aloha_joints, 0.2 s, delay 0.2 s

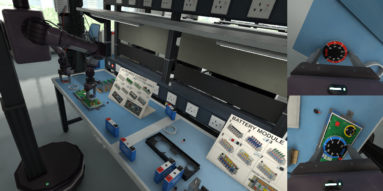R joints 72 12 -117 84 -58 -15 43, 393 -26 70, 0 0 -100, -87 -49 0, 79. L joints 62 67 -118 76 -35 1 -46, 353 485 15, 0 0 -100, 53 -85 0, 92. Torso joints 855. Base. Camera -111 -1172 764, 61 63 -48, 75 -66 9
[1.076, 1.168, -2.056, 1.320, -0.609, 0.016, -0.801, 0.84, 1.255, 0.206, -2.037, 1.461, -1.011, -0.254, 0.743, 0.72, 0.855, 0.000, 0.000, 0.000]

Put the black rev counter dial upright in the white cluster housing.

[1.075, 1.169, -2.056, 1.323, -0.609, 0.014, -0.801, 0.63, 1.256, 0.207, -2.037, 1.462, -1.011, -0.254, 0.744, 0.63, 0.855, 0.000, 0.000, 0.000]
